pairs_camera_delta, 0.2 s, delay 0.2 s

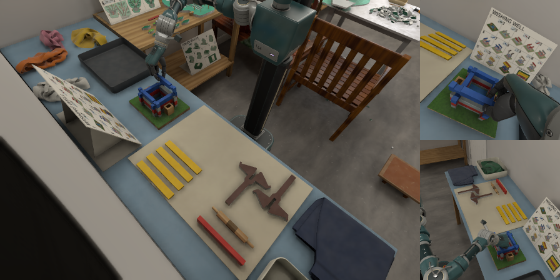R -236 -299 1040, 10 69 71, -71 55 -44, 6, tips 15 31 125, 16 60 126, 6 44 72, -9 40 64, -21 40 58. Base. Camera 835, 6 -57 -82

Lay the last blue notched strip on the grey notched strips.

position x=-1 y=+3 z=+3 rotation rx=+0.1 ry=+0.7 rz=+0.2 grip=-3 thumb thumb_x=+0 thumb_y=+2 thumb_z=-1 index index_x=+1 index_y=-2 index_z=-1 middle middle_x=+0 middle_y=+0 middle_z=+0 ring ring_x=+0 ring_y=+0 ring_z=+0 little little_x=+0 little_y=+0 little_z=+0 | base forward=+0 left=+0 turn_left=+0.0
